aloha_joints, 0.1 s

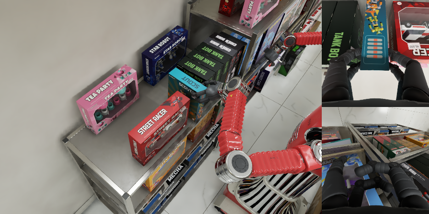R joints 96 78 -99 115 104 -53 -62, 479 -301 344, 28 48 -83, -11 87 47, 36, tips 18 -74 147, 18 -22 98, -18 74 147, -18 22 98. L joints 113 57 -93 123 64 -75 -22, 569 231 533, 73 -3 -68, 4 100 -1, 49, tips 18 31 146, 18 -34 146, -18 -34 146, -18 31 146. Torso joints 463. Camera 182 963 1472, 40 -46 -79, -76 -65 0
[1.971, 0.997, -1.620, 2.139, 1.123, -1.314, -0.392, 0.39, 0.018, 0.031, 0.146, 0.018, -0.034, 0.146, -0.018, -0.034, 0.146, -0.018, 0.031, 0.146, 1.668, 1.367, -1.735, 2.001, 1.818, -0.933, -1.080, 0.29, 0.018, -0.074, 0.147, 0.018, -0.022, 0.098, -0.018, 0.074, 0.147, -0.018, 0.022, 0.098, 0.463]

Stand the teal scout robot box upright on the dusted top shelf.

[1.954, 0.951, -1.628, 2.099, 1.080, -1.328, -0.343, 0.28, 0.018, 0.012, 0.141, 0.018, -0.006, 0.138, -0.018, -0.006, 0.138, -0.018, 0.004, 0.138, 1.667, 1.367, -1.736, 2.002, 1.817, -0.932, -1.080, 0.29, 0.018, -0.074, 0.147, 0.018, -0.022, 0.098, -0.018, 0.074, 0.147, -0.018, 0.022, 0.098, 0.464]
